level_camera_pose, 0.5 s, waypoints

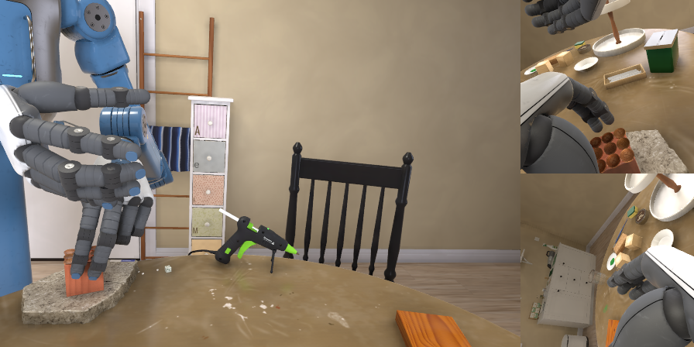R -161 49 458, 98 -2 22, 21 39 -90, 136, tips 21 -15 175, 30 148 177, 6 149 178, -18 150 173, -40 147 146. L -277 287 551, -18 94 -29, -49 17 85, 88, tips 21 -12 176, 34 -121 178, 9 -121 178, -14 -57 93, -31 -55 85. Camera 361, 1 22 97, 100 -6 0
R460512365598498522521539410136t500500500i500500500m500500500r500500500l500500500 L431572388482594471451517585088t500500500i500500500m500500500r500500500l500500500

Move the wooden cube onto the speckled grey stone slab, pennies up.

L431554388482594471450517585095t500504500i500497500m500497500l500500499
